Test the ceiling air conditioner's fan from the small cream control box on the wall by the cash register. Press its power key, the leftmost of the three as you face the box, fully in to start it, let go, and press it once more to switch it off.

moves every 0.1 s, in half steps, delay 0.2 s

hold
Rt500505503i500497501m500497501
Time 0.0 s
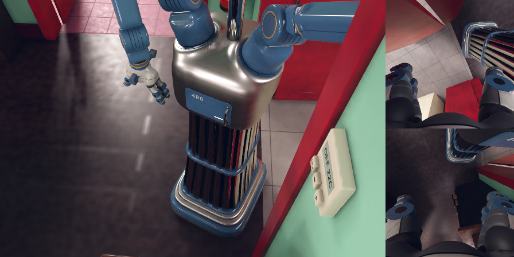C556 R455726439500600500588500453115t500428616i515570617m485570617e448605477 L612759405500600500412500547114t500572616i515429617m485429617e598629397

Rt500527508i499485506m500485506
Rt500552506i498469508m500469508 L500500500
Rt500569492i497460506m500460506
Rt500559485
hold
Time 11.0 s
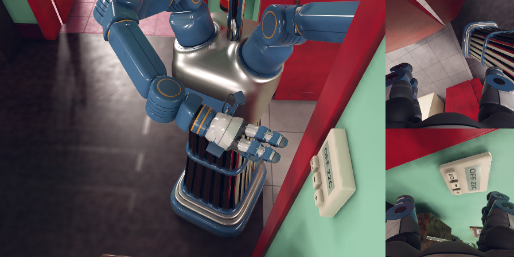C556 R531654336587524458507408462115t500428616i515570617m485570617e452639430 L612759405500600500412500547114t500572616i515429617m485429617e598629397

hold
hold
hold
hold
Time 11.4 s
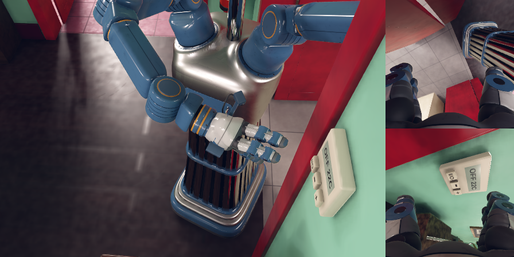C556 R531654336587524458507408462115t500428616i515570617m485571617e452639430 L612759405500600500412500547114t500572616i515429617m485429617e598629397

done
